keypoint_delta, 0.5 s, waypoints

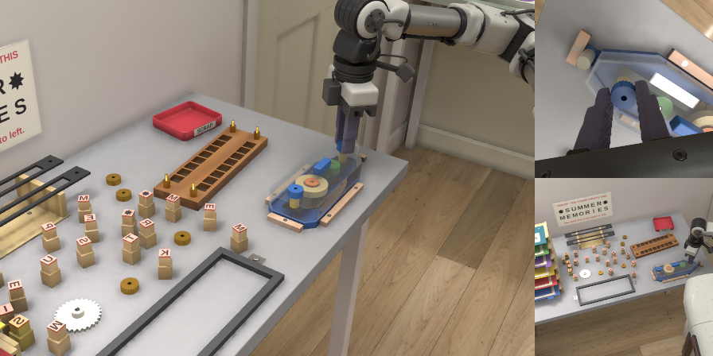R 160 542 993, 0 100 0, 25 0 -97, 23. Camera 602, 3 53 85, 100 -5 0

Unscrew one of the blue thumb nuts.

R501501499496500510501500491
